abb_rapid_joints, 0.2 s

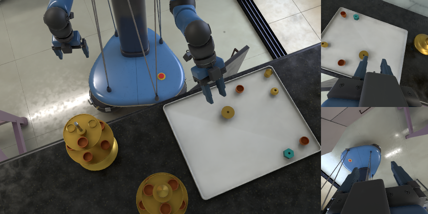R joints 2 -30 140 0 -110 -2, 240 -220 -1, 0 0 -100, 0 -100 0, 94. L joints 1 3 130 -16 -95 19, 521 287 140, 57 29 -77, 45 -89 0, 40. Torso joints 639. Base. Camera 910 74 1062, -37 3 -93, 8 100 0
T_ROB_R: MoveAbsJ [1.6,-30.4,139.9,0.0,-109.5,-1.5], vmax, fine, tool0;
T_ROB_R: g_MoveTo 94.0;
T_ROB_L: MoveAbsJ [1.3,2.8,130.0,-16.1,-95.5,18.5], vmax, fine, tool0;
T_ROB_L: g_MoveTo 39.9;
Set_torso [639.2];
Set_base [0.0,0.0,0.0];

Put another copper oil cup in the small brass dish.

T_ROB_L: MoveAbsJ [8.8,-2.6,130.4,-12.2,-89.5,15.3], vmax, fine, tool0;
Set_base [0.0,0.1,0.0];
